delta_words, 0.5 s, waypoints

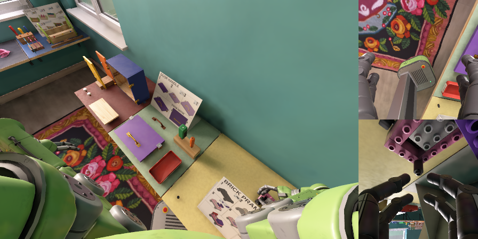R 444 860 87, -58 81 7, -12 0 -99, 24, tips 18 -19 146, 18 21 146, -18 16 145, -18 -16 145. L -531 627 207, 0 100 0, 51 0 86, 126, tips 18 74 147, 18 -74 147, -18 -74 147, -18 74 147. Base. Camera 955, 0 82 57, 100 0 0

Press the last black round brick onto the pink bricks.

R left 72 up 14 away 64 tipright 2 open 3t500498500i500501501m500506501r500495501 L left 1 tipaway 0 B500500500
